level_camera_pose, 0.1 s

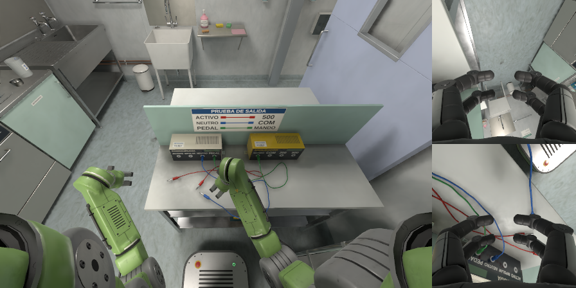R 35 723 315, -8 98 21, -72 9 -69, 30, tips 18 -23 131, 18 23 131, -18 23 130, -18 -23 130. L -428 649 322, -31 82 48, -95 -31 -8, 30, tips 19 23 131, 18 -23 131, -18 -23 131, -18 23 131. Base. Head 0 52. Camera 807, 0 79 61, 100 0 0
R509681329492598521428509431030t500500500i500500500m500500500r500500500 L393662330469582548405469492030t500500500i500500500m500500500r500500500 B500500500 E500500

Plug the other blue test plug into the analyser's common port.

R501684323495599510437505422030 Lm500500499r500500499
